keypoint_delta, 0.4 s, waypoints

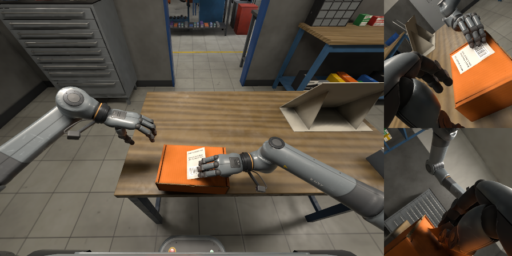R 38 488 219, -78 61 11, -61 -74 -28, 0, tips 17 41 123, 24 54 124, 6 52 124, -13 48 120. L -182 423 317, 23 97 1, -97 23 -9, 64, tips 17 -7 124, 27 -87 125, 6 -87 125, -16 -87 121. Base. Head 0 49. Camera 1390, 0 75 66, 100 0 0

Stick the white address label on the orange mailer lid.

R500501493502501511502501513t502517493i499491496m500495498r500498499 L607527493482491504445520488t500491500i499513500m500512500r501512500 B500500500
